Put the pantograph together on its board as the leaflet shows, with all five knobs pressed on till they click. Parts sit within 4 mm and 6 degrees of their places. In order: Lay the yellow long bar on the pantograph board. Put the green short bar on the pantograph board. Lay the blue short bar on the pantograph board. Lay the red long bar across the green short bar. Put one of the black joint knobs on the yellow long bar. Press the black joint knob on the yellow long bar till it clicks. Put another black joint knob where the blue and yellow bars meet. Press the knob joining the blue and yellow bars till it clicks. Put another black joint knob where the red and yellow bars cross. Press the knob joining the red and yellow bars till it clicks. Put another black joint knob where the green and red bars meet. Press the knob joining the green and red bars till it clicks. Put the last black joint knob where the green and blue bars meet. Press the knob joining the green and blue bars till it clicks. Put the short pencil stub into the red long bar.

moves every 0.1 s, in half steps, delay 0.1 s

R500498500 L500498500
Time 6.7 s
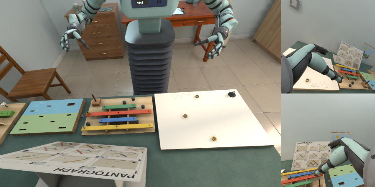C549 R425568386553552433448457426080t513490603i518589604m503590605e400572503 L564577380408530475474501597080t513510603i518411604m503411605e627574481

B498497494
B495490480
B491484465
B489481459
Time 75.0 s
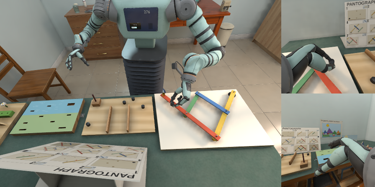C549 R407603400545557431439463430080t513490603i518589604m503590605e397598520 L534619340439577481471500596005t513475604i513450605m505463554e606607420

L598500533500480500500
L599500531500480498500
L599498531500480498500
L600498533500480500500
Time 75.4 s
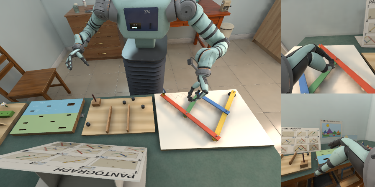C549 R407603400545557431439463430080t513490603i518589604m503590605e397598519 L556619346442577472457500590006t513474604i513449605m505462553e617603436

L600500533500480500500
L600500533500478500500
L598498533500478498500
L598498533500480498500
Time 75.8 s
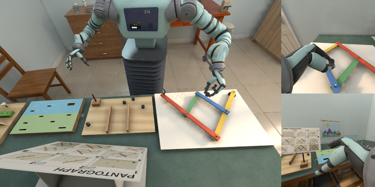C549 R407603400545557431439463430080t513490603i518589604m503590605e397598519 L578620353446576464444500583006t513474604i513449605m505462553e624597453

L599500531500480500500
L599500531500480500500
L597500531500480498500e502476553
L587508529500480498500e499482546
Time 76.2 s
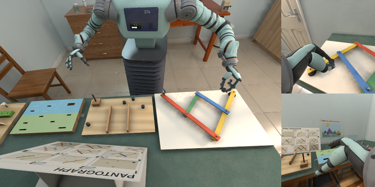C549 R407603400545557431439463430080t513490603i518589604m503590605e397598519 L600620359452576457432500574006t513474604i513449605m505462553e626591467

L573516525500484500500
L550526516500488500500
L525530508t501496499i501506498
L510520503i501505498m500500501
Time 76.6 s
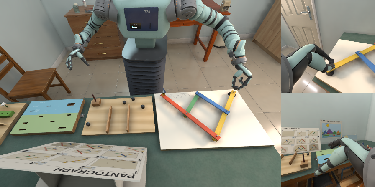C549 R407603400545557431439463430080t513490603i518589604m503590605e397598519 L616624364458576451424500565006t513474604i513449605m505462553e625589474

Lt500498499i500504499m500500502
Li500503499m500501503
hold
hold
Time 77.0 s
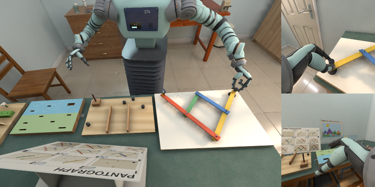C549 R407603400545557431439463430080t513490603i518589604m503590605e397598519 L617627364458577451424500565007t513475604i513449605m505463554e624590475

hold
hold
L498496500
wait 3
L500500500
L498502500
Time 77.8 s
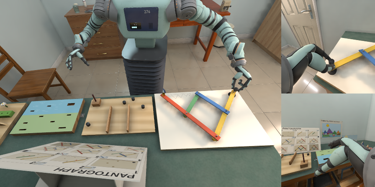C549 R407603400545557431439463430080t513490603i518589604m503590605e397598519 L617626364458577451424500565006t513475604i513449605m505463556e624590475

L498502502
L500504502
L500508500
L500512500
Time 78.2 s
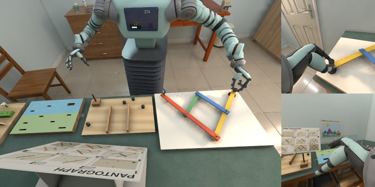C549 R407603400545557431439463430080t513490603i518589604m503590605e397598519 L617628364458577451424500565006t513475604i513449605m505463556e624591475

L498508502
hold
L500496500
hold
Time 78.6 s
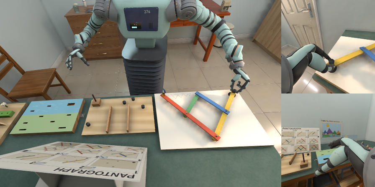C549 R407603400545557431439463430080t513490603i518589604m503590605e397598519 L617630364458577451424500565006t513475604i513449605m505463556e623592475

Li500503500m500500501
Lt500499500i500501500
Lt500501500i500499500m500500499
Lt500502500m500500499
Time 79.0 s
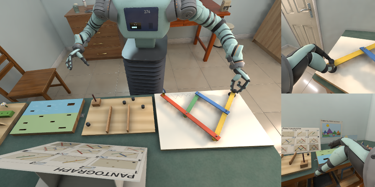C549 R407603400545557431439463430080t513490603i518589604m503590605e397598519 L617630364458577451424500565006t513475604i513449606m505463556e623592475

Lt500502500i500498500
Lt500503500i500497500
Lt500504500i500495500m500500501
Lt500503500i500494500m500499503
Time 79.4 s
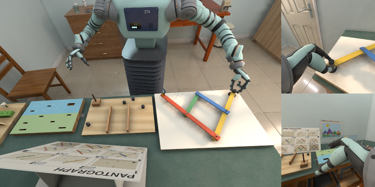C549 R407603400545557431439463430080t513490603i518589604m503590605e397598519 L617630364458577451424500565010t513478604i513447606m505463555e623592475

hold
Lm500499503
L498494502m500500502
L495480503m500500502
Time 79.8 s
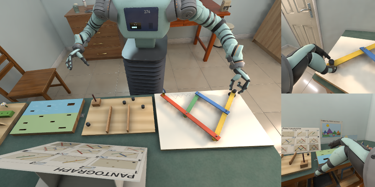C549 R407603400545557431439463430080t513490603i518589604m503590605e397598519 L617630364458577451424500565016t512480604i513441606m505462558e623592475

L491466507m500500502
L484476514
L477494519
L482508513m500500501
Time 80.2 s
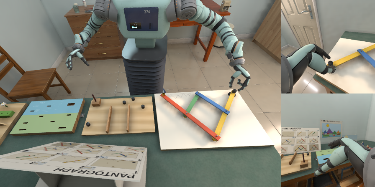C549 R407603400545557431439463430080t513490603i518589604m503590605e397598519 L615625366458577451424500565016t512481604i513441606m505463560e623591476

L493516505
L498522502m500501502
L498528500502500500500
L500528498i498503500
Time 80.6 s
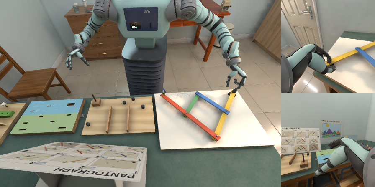C549 R407603401545557431439463430080t513490603i518589604m503590605e397598519 L613627368459576450424501565017t512481604i514439606m505463562e621593478

hold
Li496504499
Li496505499
L499520496
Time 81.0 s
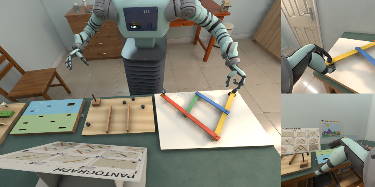C549 R407604401545556431439463430080t513490603i518589604m503590605e397598519 L613627368460576449424503564017t512481604i516439606m505464563e621594479

L499494496
L495466495i496506500
L467454491504510503500
L433462490502520500500i500499500
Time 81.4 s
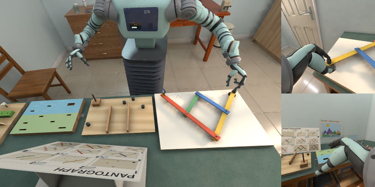C549 R407603400545557431439463430080t513490603i518589604m503590605e397598519 L612624367459577450424501564015t512481604i512442605m505464563e622592478

L411476487500524500500
L401490483500526502500
L402498481500528502500
L402500479500528500500e508506445
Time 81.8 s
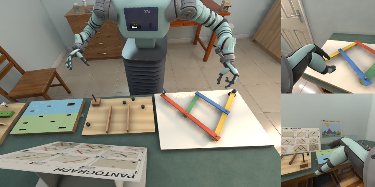C549 R407603400545557431439463430080t513490603i518589604m503590605e397598519 L594619365452577458435501576015t512481604i512442605m505464563e625591471

L402500481502528500500e505508436
L401498483502528500500e500514435
L400498481500528500500
L400498481500528502500
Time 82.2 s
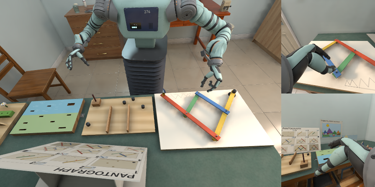C549 R407603400545557431439463430080t513490603i518589604m503590605e397598519 L572619361444577470453500588015t512481604i512441605m505464563e625594458

L402498481500528502500
L400498481500528500500
L399498483500528500500
L399498483500528502500
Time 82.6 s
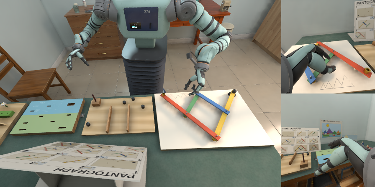C549 R407603400545557431439463430080t513490603i518589604m503590605e397598519 L550620357439577482472500596015t512481604i512441605m505464563e620599441

L400498481500528502500
L402498481500528500500
L399498483500530500500
L399498483500528502500
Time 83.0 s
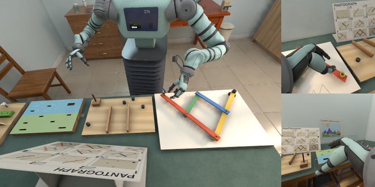C549 R407603400545557431439463430080t513490603i518589604m503590605e397598519 L527620354437577495492500600015t512481604i512441605m505464563e611604424

L402500481500526502500
L405506484500526500500
L419518488500522500500
L435530488500518502500
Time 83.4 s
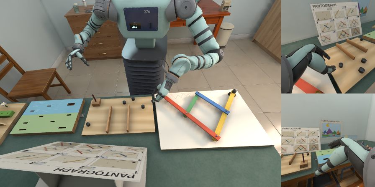C549 R407603400545557431439463430080t513490603i518589604m503590605e397598520 L506621350438578508513500599015t512481604i512441605m505464563e597606409

L461538492500512502500
L484540498
L496524501
L500506502
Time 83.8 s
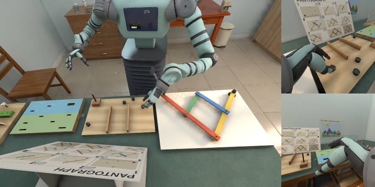C549 R407603400545557431439463430080t513490603i518589604m503590605e397598520 L496630349438577514522500598015t512481604i512441605m505464563e589609406

hold
hold
L504510503
L503522505
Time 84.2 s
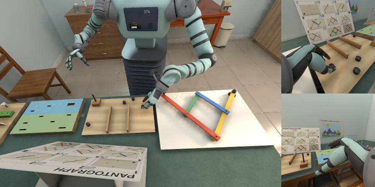C549 R407603400545557431439463430080t513490603i518589604m503590605e397598520 L496631349438577514522500598015t512481604i512441605m505464563e589610407

L502524502
L502520502
L502510502
hold
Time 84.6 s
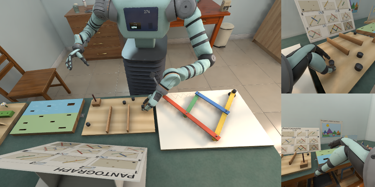C549 R407603400545557431439463430080t513490603i518589604m503590605e397598520 L496636349438577514522500598015t512481604i512441605m505464563e589611409

hold
Lt500498500i500502500
Lt500496500i500504500
hold
Li500504500
Lt500497500i500504500
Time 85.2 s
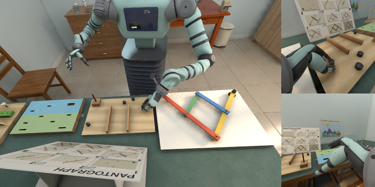C549 R407603400545557431439463430080t513490603i518589604m503590605e397598520 L496636349438577514522500598011t513478604i512444605m505464563e589612409

Li500504500
Lt500497500i500505500
Lt500497500i501505500
Lt500498500i500503499m500500499
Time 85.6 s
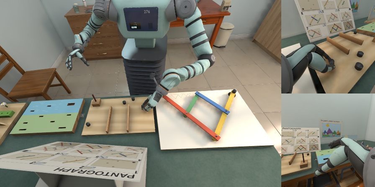C549 R407603400545557431439463430080t513490603i518589604m503590605e397598520 L496636349438577514522500598007t513476604i513448605m505464563e589612409

Lt501494498i501506497m500500498
Lt501491498i501508497m500500497
hold
Lt501491498i501508498m500500497
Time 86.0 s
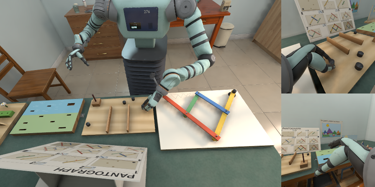C549 R407603400545557431439463430080t513490603i518589604m503590605e397598520 L496636349438577514522500598006t513475604i513450605m506463561e589612409

hold
Lm500500497
hold
hold
L502498502m500500497
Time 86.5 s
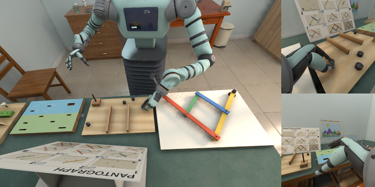C549 R407603400545557431439463430080t513490603i518589604m503590605e397598520 L496636349438577514522500598005t513474604i513449605m506463557e589612409

hold
hold
L502468502m500500498
L502442502
L502440502
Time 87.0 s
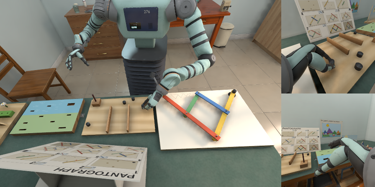C549 R407603400545557431439463430080t513490603i518589604m503590605e397598520 L496634349438577514522500598005t513474604i513449605m506463554e589611408

L502450502
L500472502
L500488502
hold
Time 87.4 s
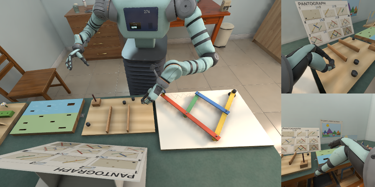C549 R407603400545557431439463430080t513490603i518589604m503590605e397598520 L496624349438577514522500598005t513474604i513449605m506463553e590608405

hold
L535488497500490500500
L570480492500478500500
L590476493500470500500
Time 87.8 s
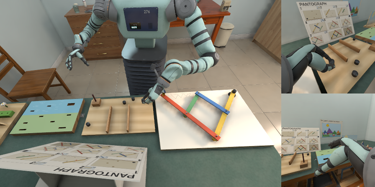C549 R407604400545557431439463430080t513490603i518589604m503590605e397598520 L499623349438577512519500598005t513474604i513449605m506463553e592607406

L598474492500466500500
L600480491498466500500
L601486489500466500500
L603490489500464500500
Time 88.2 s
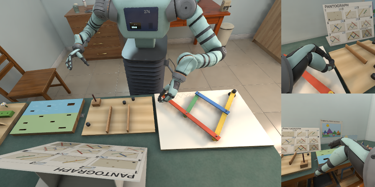C549 R407603400545557431439463430080t513490603i518589604m503590605e397598520 L520619346436577496495500600005t513474604i513449605m506463553e604605415

L603496489500464500500
L603500489500464498500
L603500489500464498500
L603500489500464500500
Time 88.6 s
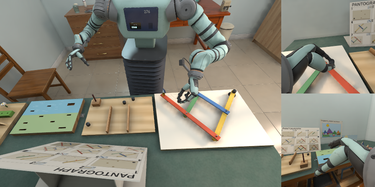C549 R407603400545557431439463430080t513490603i518589604m503590605e397598520 L542618342440577480468500595005t513474604i513449605m506463553e613602425

L603500489500464500500
L600500491498464498500
L600500491498464498500
L603500489500464500500
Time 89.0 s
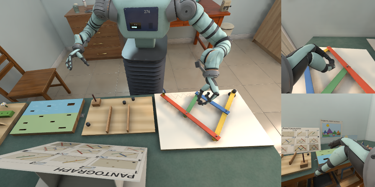C549 R407603400545557431439463430080t513490603i518589604m503590605e397598519 L565618339447577465444500583005t513474604i513449605m506463553e618601434

L599502488500466500500
L590508491500468498500
L578514491500472498500
L551526495500480500500
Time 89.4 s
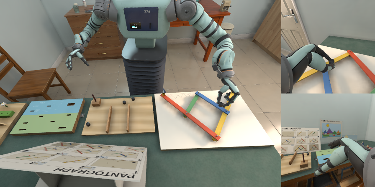C549 R407603400545557431439463430080t513490603i518589604m503590605e397598519 L587619336457577453426500567005t513474604i513449605m506463553e619600439

L527532498500488500500
L510520499
hold
hold
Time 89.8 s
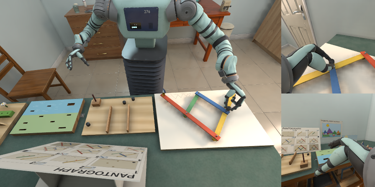C549 R407603400545557431439463430080t513490603i518589604m503590605e397598519 L594625334462577449419499559005t513474604i513449605m506463553e618603440

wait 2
L500498502
L499500504
L499500504
L500502502
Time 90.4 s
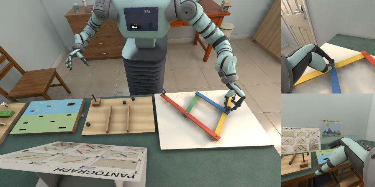C549 R407603400545557431439463430080t513490603i518589604m503590605e397598519 L594625335462577449419500559005t513474604i513449605m506463553e617603440

L500508502
L500512502
hold
L500500502
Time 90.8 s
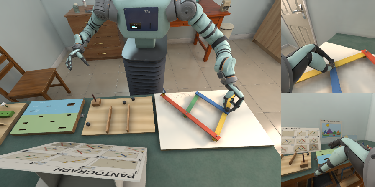C549 R407603400545557431439463430080t513490603i518589604m503590605e397598519 L594628335462577449419500559005t513474604i513449605m506463553e617604441

hold
hold
Lt501493498i501506498m500499500
Lt500498499i500502499
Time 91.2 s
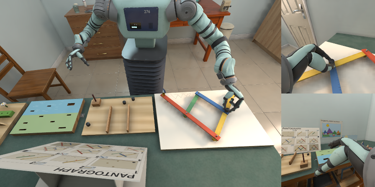C549 R407603400545557431439463430080t513490603i518589604m503590605e397598519 L594628335462577449419500559005t513474604i513449605m506463553e617604441

Lt500501500i500499500m500501500
Lt500502500i500499500m500501500
Lt500502500i500498500
Lt500502500i500498500
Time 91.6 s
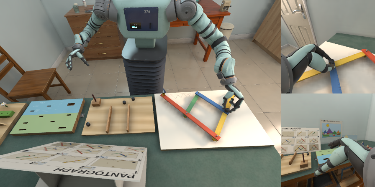C549 R407603400545557431439463430080t513490603i518589604m503590605e397598519 L594628335462577449419500559008t513476604i513448605m506463553e617604441

Lt500505500i500494500m500500501
Lt500504500m500500504
Lt500502500m500501506
Li500498500m500501506
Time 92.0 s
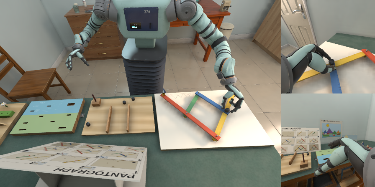C549 R407603400545557431439463430080t513490603i518589604m503590605e397598519 L594628335462577449419500559014t513480604i513443605m506464555e617604441

L500494502m499500505
L497480504e509490497
L491466507
L482476511m500499501
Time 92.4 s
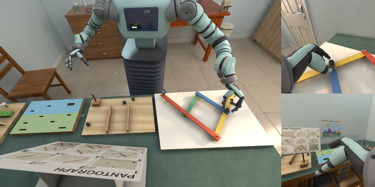C549 R407603400545557431439463430080t513490603i518589604m503590605e397598519 L594626335462577449419500559015t513480604i513441605m505464561e617603441

L475494517
L484508512
L495514505m500500501
L497522504500500500500
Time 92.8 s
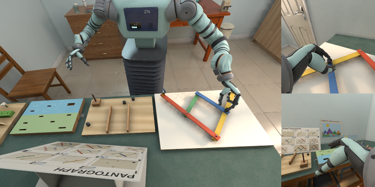C549 R407603400545557431439463430080t513490603i518589604m503590605e397598519 L590625337462577448419500559016t513480604i514439606m505463562e617604441

L498528502
L498524500i499507499
Li498509499
Li498510499
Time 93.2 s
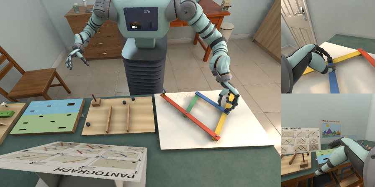C549 R407603401545557431439463430080t513490603i518589604m503590605e397598519 L590626338463576447419502559018t513480604i515435606m505464562e616606443

Li497511499
Li497512499
Li497513499
Li498514498
Li498514498
